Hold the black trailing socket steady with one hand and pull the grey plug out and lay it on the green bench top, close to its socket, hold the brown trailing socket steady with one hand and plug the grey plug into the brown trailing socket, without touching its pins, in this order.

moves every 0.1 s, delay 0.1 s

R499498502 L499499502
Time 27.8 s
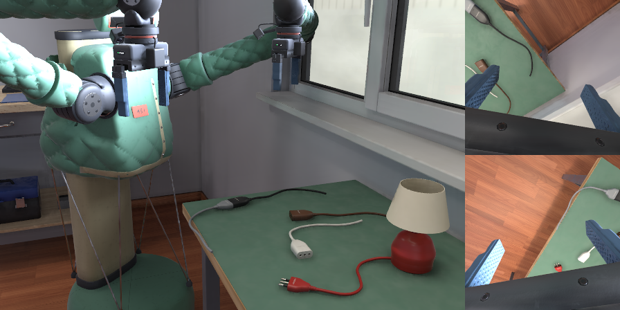C517 R455549474500600500551500586110e331497499 L538551565500600500551500586110e562516688

Le498496496
Le493485498
Le489477500
Le488475499
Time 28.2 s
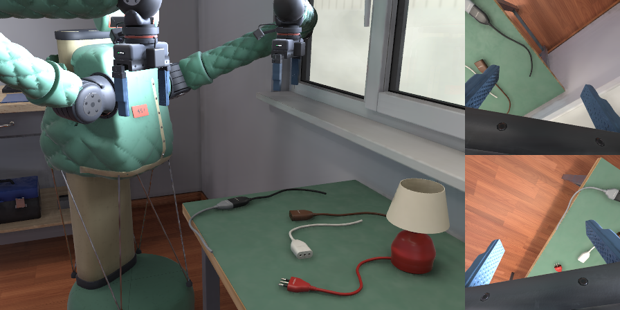C517 R455549475500600500551500586110e331497499 L538551565500600500551500586110e561512688

R500498501 Le487475499
L500498501e487476498
Le490483497
hold
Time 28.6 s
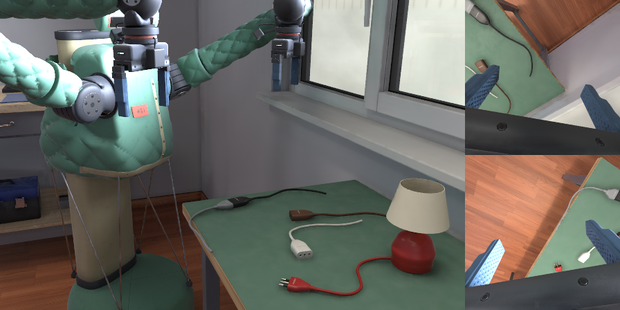C517 R455549474500600500551500586110e331497499 L538551565500600500551500586110e555500690

L500499502
hold
R499498502
hold
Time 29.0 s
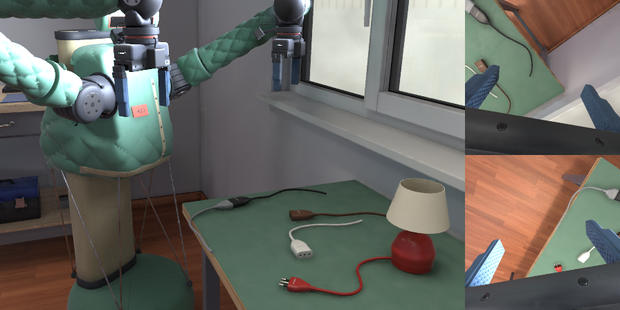C517 R456549474500600500551500586110e331497499 L538551565500600500551500586110e554498691

R499499502500499500497 L498499501500499500497
R504504507500496499500 L496504497500496502500
R509511513500492498500 L493512492500493504489
R515520520500487497492 L489521486500488507500
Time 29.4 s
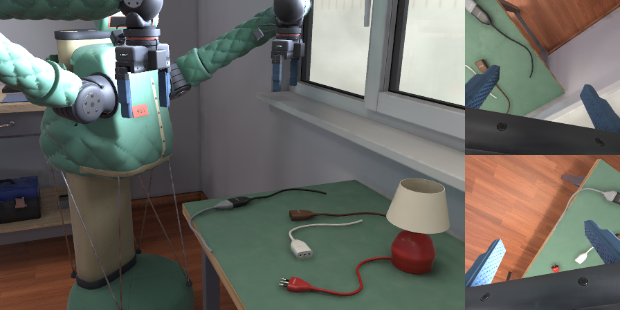C517 R457550476501600500548499588107e331497499 L537552564498600500548501588100e554498690

R520527525500483495484 L485528482500483509492e503515477
R523533530500480494500 L481533477499479510500e503517474
R524534532500478494491 L479535475499478511491e505521473
R525534533499478494500 L479536475500477512500e506524473
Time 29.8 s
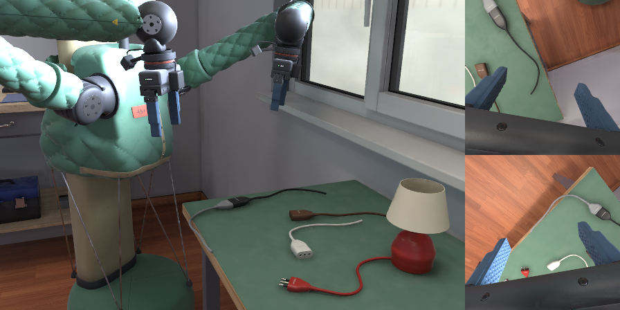C517 R466563487507600501523497597082e335502495 L530565554485599498523505597083e555504683

R526535534500478494492 L479537474500477512491e506526474
R525535534500477494500 L479536474499477512500e505526474
R525535534500477494492 L480537473499477512492
R525535534500478494500 L480537473499477511500
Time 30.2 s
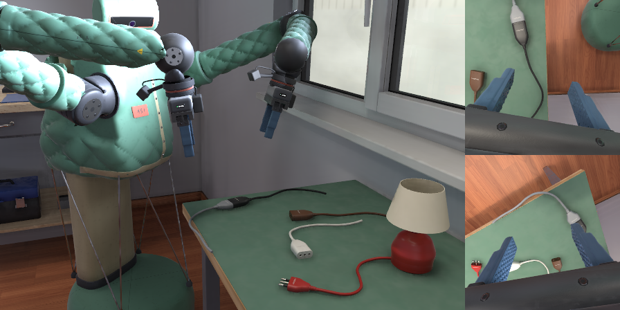C517 R477579500514599504489497599066e343504491 L521582543469595491488506599065e557512674

R525536533500478494493 L480537474499479511494
R523539531501480494500 L480538477499481510500e502526477
R521540527501483495500 L481539479499484508500
R516540521500488496500 L484535484499489505500
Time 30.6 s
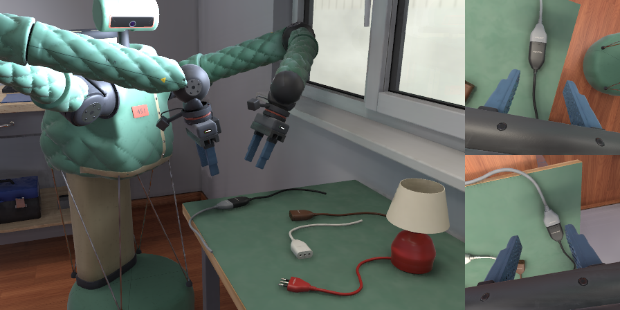C517 R487596513519598510460499592059e355506487 L513599531460589480458501591059e558522665

R513538516500493497500 L486533489499494503500
R508529509500497498500 L490523494
R504520505 L492516497e498512486
R501508502 L496506500e498507490
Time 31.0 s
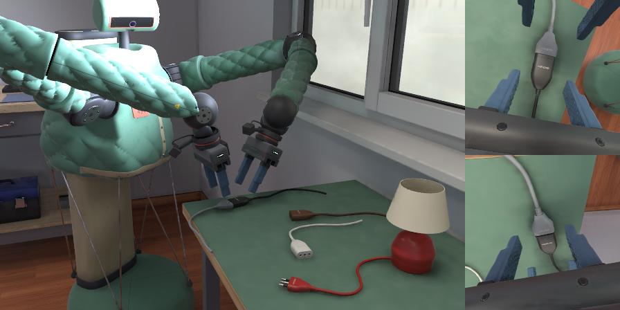C517 R492611518521597512451500587059e366508484 L508612527458588477451500587059e558529659

R500501501500500500500 L498501501
hold
hold
hold
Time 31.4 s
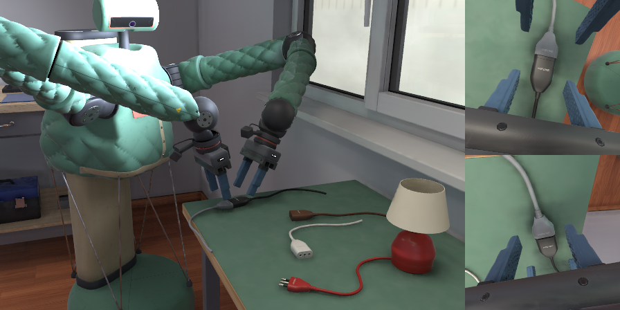C517 R493612518521597512451500587059e368509484 L507613526458588476451500587059e558529658

hold
R499497502 L499497502
hold
R499497502 L499497502500499500500
hold
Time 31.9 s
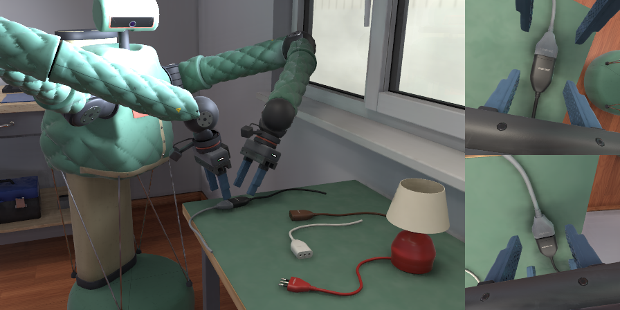C517 R493612518521597512451500587059e368509484 L507613526458588476451500587059e558529658

L500498502500500500500
hold
R500502502500500500494 L498502500500500500494
R502508502 L495507498
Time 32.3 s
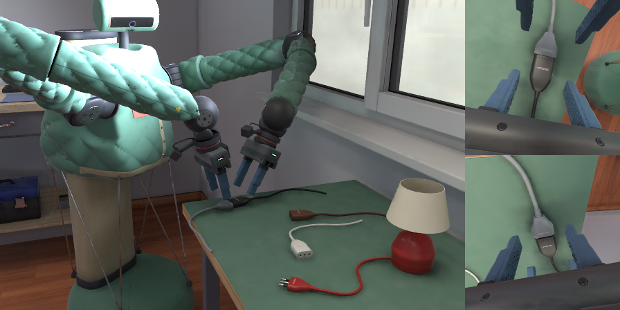C517 R493612518521597512451500587059e368509484 L507613527458588476451500587059e558529659

R504514503499500500489 L493512496500501500489
R505519503 L492516495
R505518504 L492515497
R503513503500500500500 L494511498
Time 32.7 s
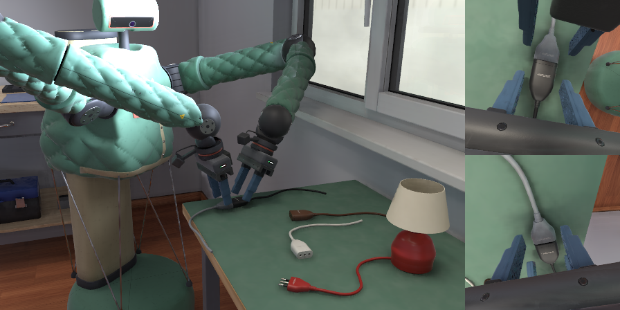C517 R494618519521597511451500587048e372509484 L505618525458588477452500588048e557532655

R501506502 L496505499
hold
hold
hold
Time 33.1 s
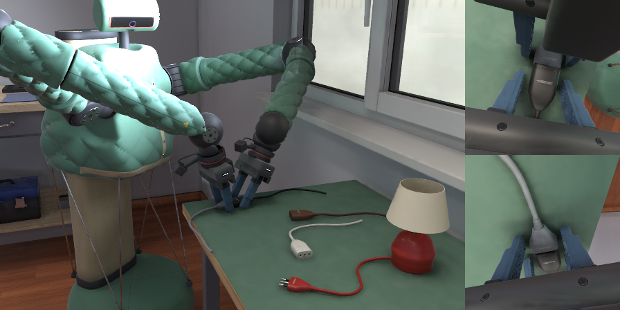C517 R495622520521597511451500587048e375510483 L503622524458588477452500587048e557534654

R500499501500500500460 L499499501500500500460
R500499501500500500460 L499499501500500500460
R499499501500500500460 L499499501500500501460
R499499501500500500460 L499499501500500501466
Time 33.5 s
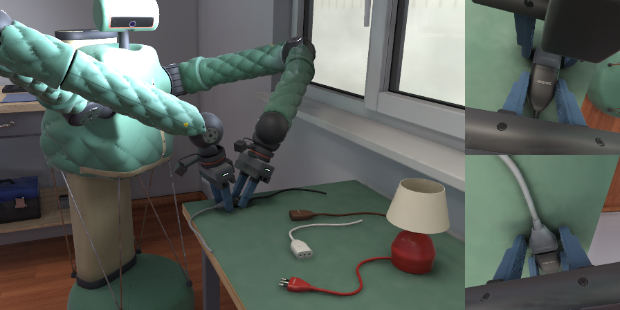C517 R495622520521597512451500587035e375510483 L503622524458588477452500588034e557534653

R500499502500500500490
R500499502500500500490
R497499500499500500490
R493499498
R489499495
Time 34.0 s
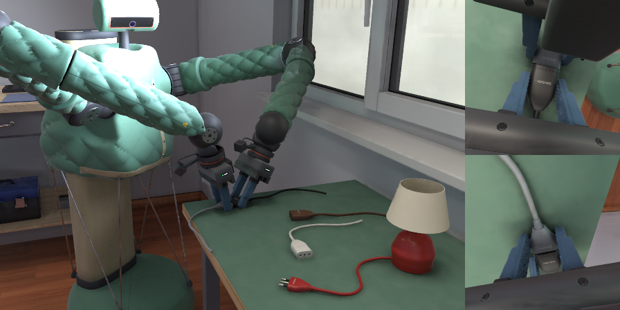C517 R495622519521597512451500587034e375510483 L503622524457587477452500588034e557534653

R486499493
R484499492
R485499493
R490499496
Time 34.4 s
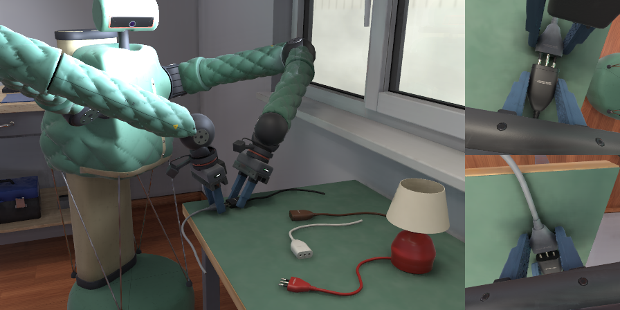C517 R490622517522597512451500587034e369512482 L502622524457587477452500588034e557535653

R496500499
hold
hold
hold
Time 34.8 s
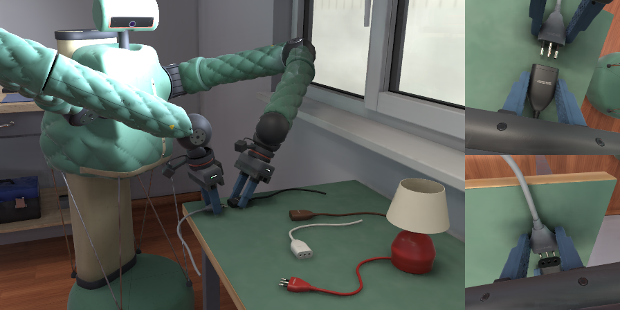C517 R488622516521597511451500587034e366513482 L503622524457587477452500588034e557535654

hold
hold
hold
hold
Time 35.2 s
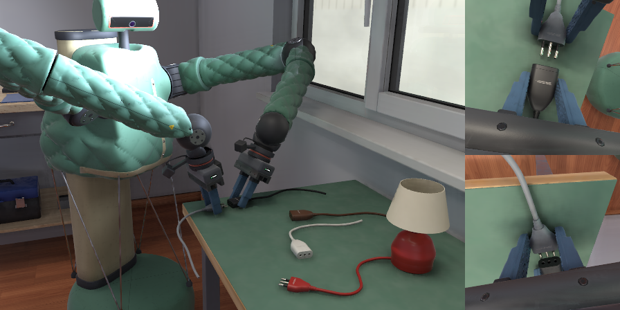C517 R488622516521597511451500587034e366513482 L503622524457587477452500588034e557535654

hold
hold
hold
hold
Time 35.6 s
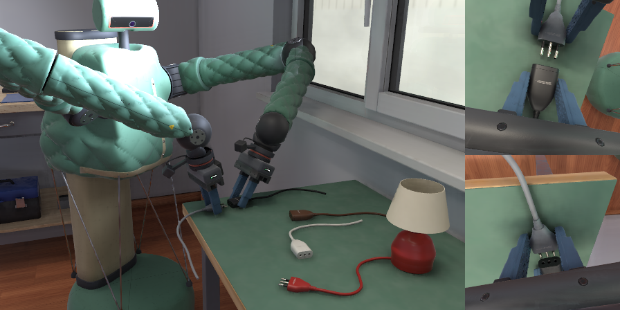C517 R488622516521597511451500587034e366513482 L503622524457587477452500588034e557535654

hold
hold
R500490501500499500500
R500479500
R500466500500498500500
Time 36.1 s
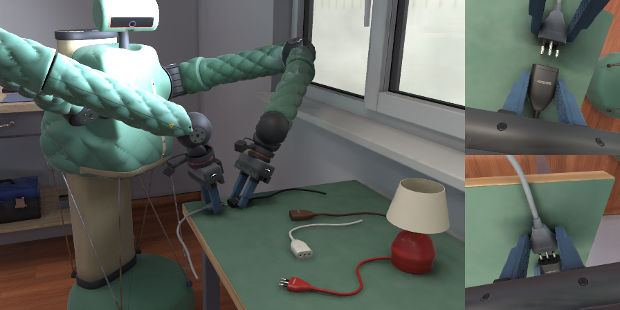C517 R488620516521597512450500587035e366513482 L503622524457587477452499588034e557535654

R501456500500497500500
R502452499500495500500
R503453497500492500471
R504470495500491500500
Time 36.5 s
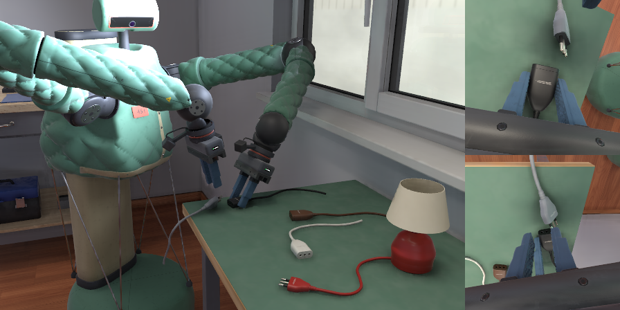C517 R489602515521597513445500584024e360510484 L503622524457587477452500587034e557535654

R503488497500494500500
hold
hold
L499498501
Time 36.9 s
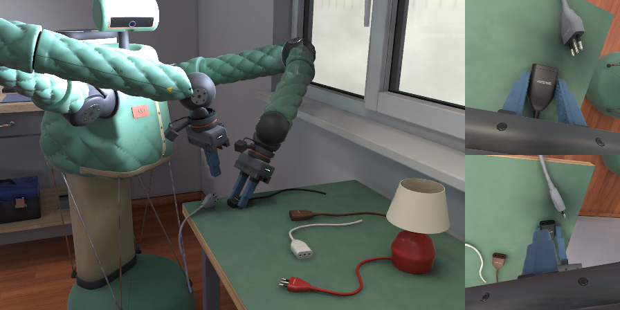C517 R490597513519597515440500580000e359509485 L503622524457587477452499588034e557535654

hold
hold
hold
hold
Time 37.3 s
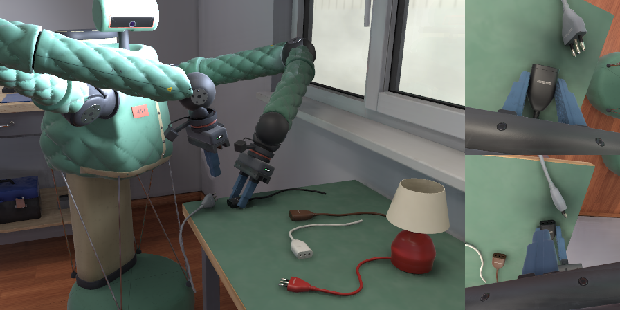C517 R490597513519597515440500580000e359509485 L503622524457587477452499588034e557535653

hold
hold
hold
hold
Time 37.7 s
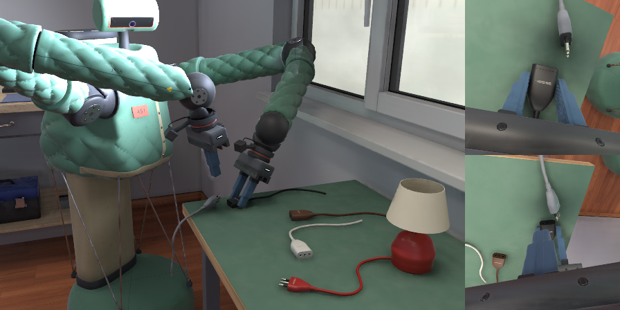C517 R490597513520597514440500580000e359509485 L503622524457587477452499588034e557534654

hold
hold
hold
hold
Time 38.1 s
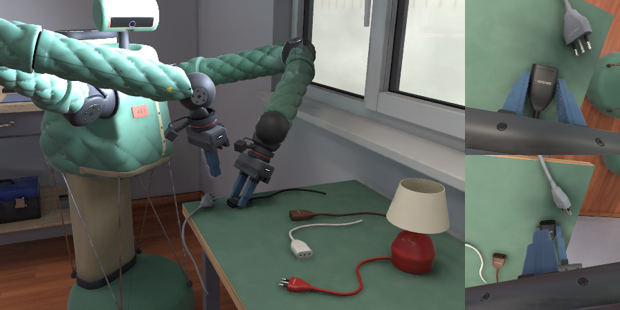C517 R490597513520597514440500580000e359509485 L503622524457587477452499588034e557534654

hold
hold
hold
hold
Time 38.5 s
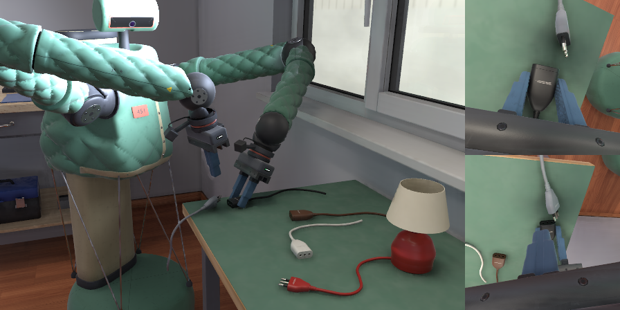C517 R490597513520597514440500580000e359509485 L503622524457587477452499587034e557534654

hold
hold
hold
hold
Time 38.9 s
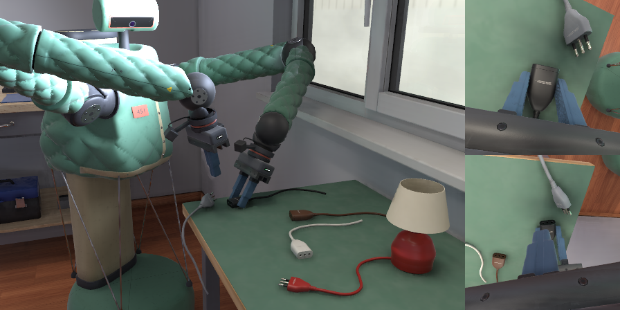C517 R490597513520597514440500580000e359509485 L503622524457587477452499588034e557534654

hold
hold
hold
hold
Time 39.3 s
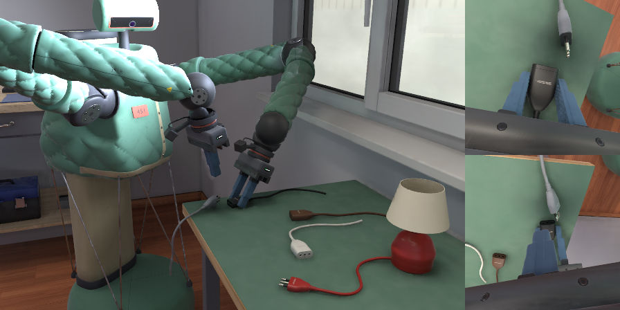C517 R490597513519597514440500580000e359509485 L503622524457587477452499588034e557534654

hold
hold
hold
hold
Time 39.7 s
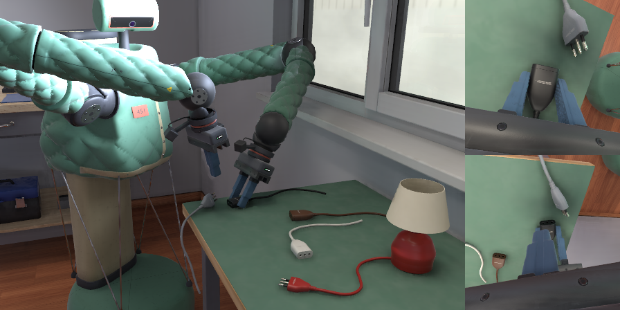C517 R490597513520597514440500580000e359509485 L503622524457587477452499588034e557534654

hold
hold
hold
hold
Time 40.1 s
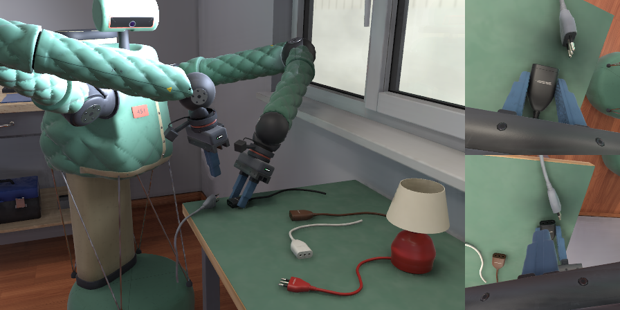C517 R490597513520597514440500580000e359509485 L503622524457587477452499588034e557534654

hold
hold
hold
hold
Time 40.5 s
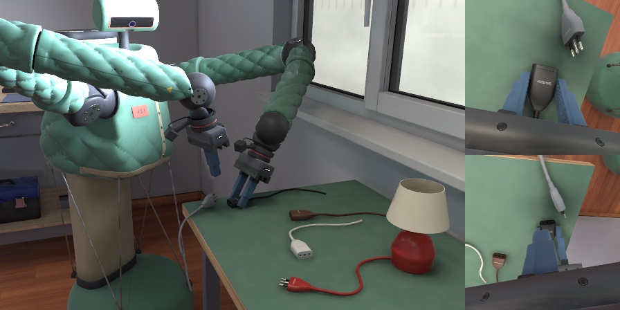C517 R490597513520597514440500580000e359509485 L503622524457587477452499588034e557534654

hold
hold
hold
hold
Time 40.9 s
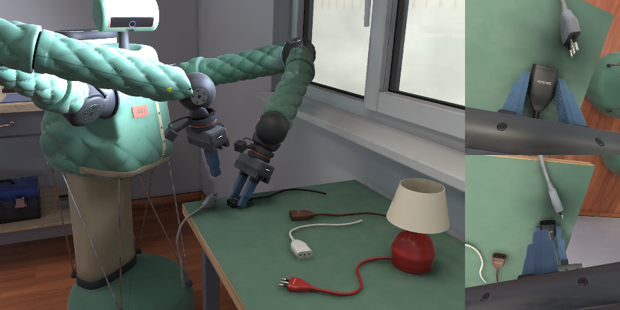C517 R490597513520597514440500580000e359509485 L503622524457587477452499588034e557534654

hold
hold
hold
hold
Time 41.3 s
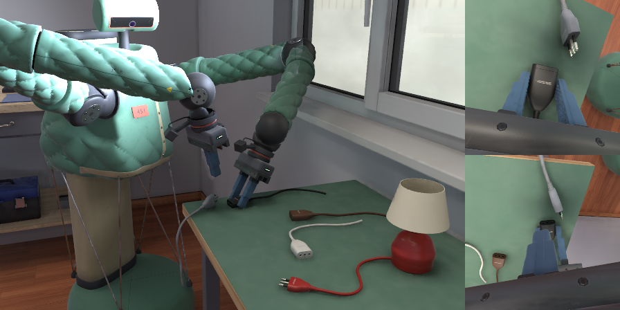C517 R490597513520597514440500580000e359509485 L503622524457587477452499588034e557534654

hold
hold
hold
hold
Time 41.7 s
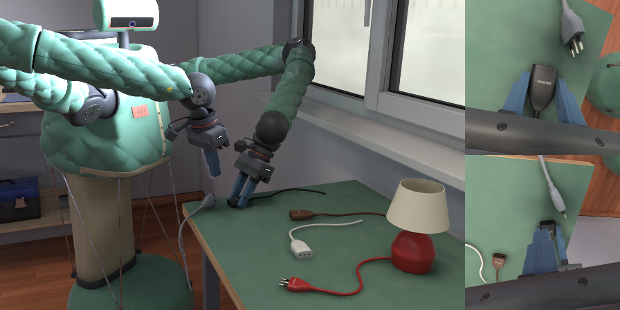C517 R490597513520597514440500580000e359509485 L503622524457587477452499588034e557534654

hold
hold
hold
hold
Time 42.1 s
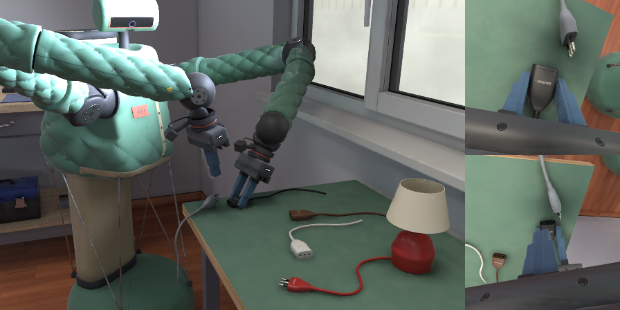C517 R490597513520597514440500580000e359509485 L503622524457587477452499588034e557534654

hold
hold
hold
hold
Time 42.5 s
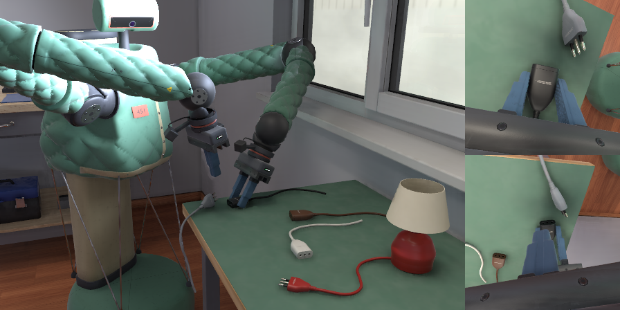C517 R490597513520597514440500580000e359509485 L503622524457587477452499588034e557534654

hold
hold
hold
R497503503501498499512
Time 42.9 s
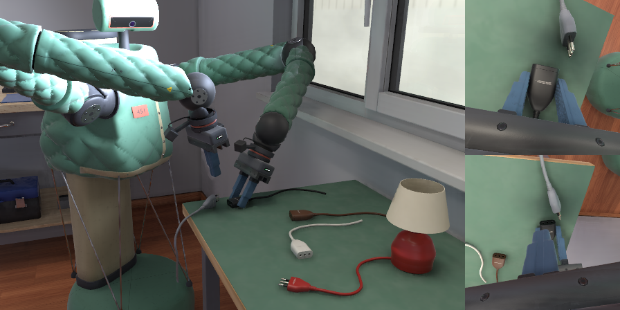C517 R490597513520597514440500580000e359509485 L503622524457587477452499588034e557534654

R493510504502495498536
R489518506502492497500
R487523507503490496540
R488526509503490497525
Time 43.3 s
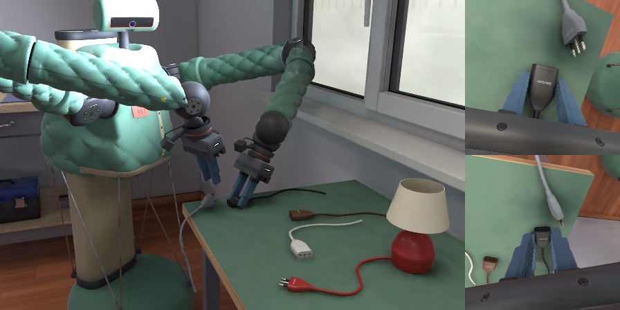C517 R487603515521596519433500574036e356514483 L503622524457587477452499587034e557534653

R492528508503492497503
R498526508
R502522508 L500499502
R503516507
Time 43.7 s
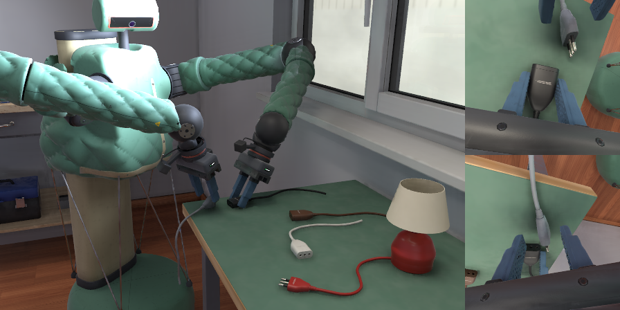C517 R485615518522594524426500568047e354522480 L503622524457587477452499587034e557535654

R503511505500500500500
R501505503
hold
hold
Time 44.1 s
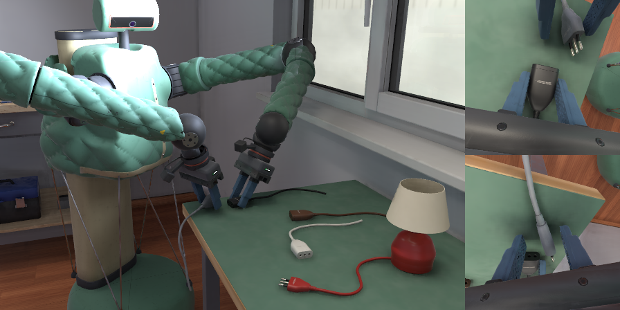C517 R486620519522594524426500568047e358522479 L503622524457587477452499587034e557535654

R499498501500500500460
R500498501500500500460
R500498501500500500460
R500499501500500500474
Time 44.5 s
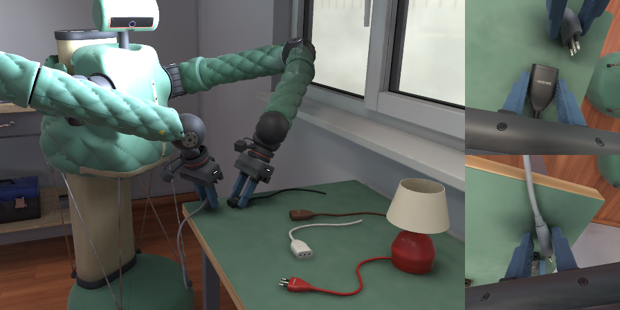C517 R486620519522594525426500568015e358522479 L503622524457587477452499588034e557535654

hold
hold
R499498501499500500500
R499493500497500498500
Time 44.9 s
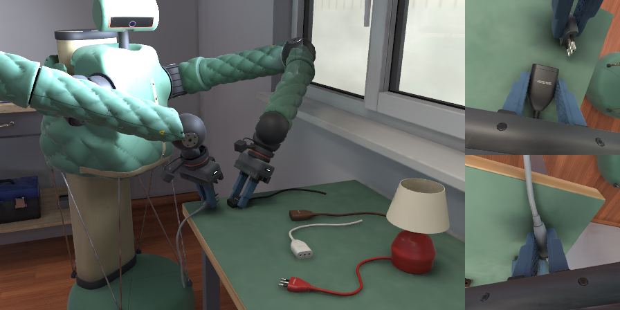C517 R486620519523594525426500568013e358522479 L503622524457587477452499588034e557535654

R500487499494500496500
R500479498491500493500
R499474497488501492500
R499469495486501490500
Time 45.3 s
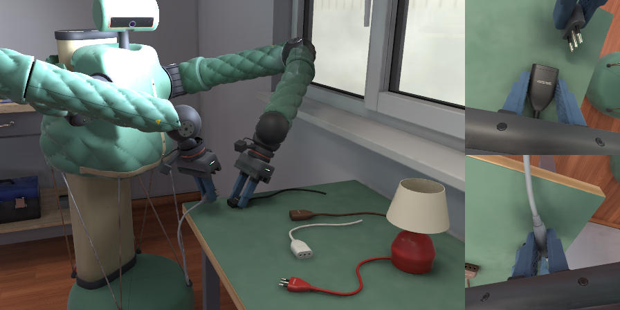C517 R486614518530594515427512567013e355520481 L503622524457587477452499588034e557535654

R500468495485501489500
R500466494484501489500e484497504
R500466494484502489500
R499466495485502489500
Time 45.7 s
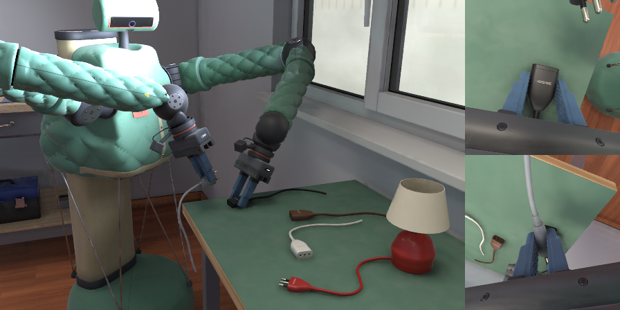C517 R486600515544589493432538563013e346518483 L503622524457587477452499587034e557535654

R499466496485501489500
R499466495485501489500
R500465494485501489500
R506466490485500490500e495503500
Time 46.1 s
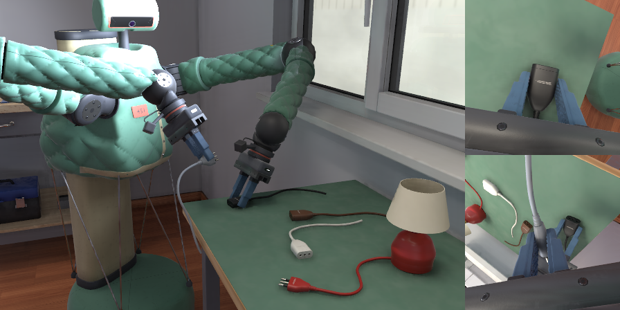C517 R485587512558578474441561553013e338518486 L503622524457587477452499587034e557535654

R514469484486498490500
R526481477490495493500
R535494471495493495500
R533514476498493498500
